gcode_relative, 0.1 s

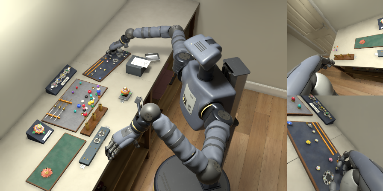R 356 -733 36, 4 -1 -100, 94 -33 4, 25, tips 16 19 106, 16 74 107, 6 43 74, -10 40 66, -22 39 60. L 531 301 374, 0 0 -100, -100 0 0, 96, tips 15 12 123, 21 -106 124, 4 -106 125, -13 -107 122, -28 -104 102. Base. Camera 676 1073 1420, -20 -69 -69, -96 27 1

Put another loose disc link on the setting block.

T1 G91 G1 X-0.7 Y0.5 Z-6.1 A0.0 B0.0 C0.0 S25.2
